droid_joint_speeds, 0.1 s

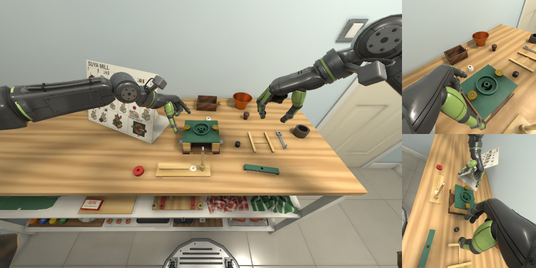R joints 90 62 -60 107 110 -82 -15, 427 -212 243, 0 1 -100, 43 90 1, 40, tips 15 19 124, 24 74 125, 7 75 125, -10 41 66, -21 39 59. L joints 105 45 -105 102 96 -39 46, 519 71 148, -16 -44 -88, -94 34 1, 72, tips 15 12 123, 15 -106 124, 6 -44 75, -10 -40 66, -21 -39 59. Torso joints 409. Base. Head 0 46. Camera 104 -1 499, 70 0 -72, 0 -100 0

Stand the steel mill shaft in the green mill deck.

[0.00, 0.00, 0.00, 0.00, 0.00, 0.00, 0.00, 0.59, 0.000, 0.000, 0.000, 0.000, 0.000, 0.000, 0.000, 0.000, 0.000, 0.000, 0.000, 0.000, 0.000, 0.000, 0.000, 0.01, 0.04, -0.03, 0.13, -0.11, 0.03, 0.13, 0.43, 0.000, -0.162, 0.021, -0.006, 0.164, 0.024, 0.000, 0.000, 0.000, 0.000, 0.000, 0.000, 0.000, 0.000, 0.000, 0.000, 0.000, 0.000, 0.00, 0.00, 0.00]
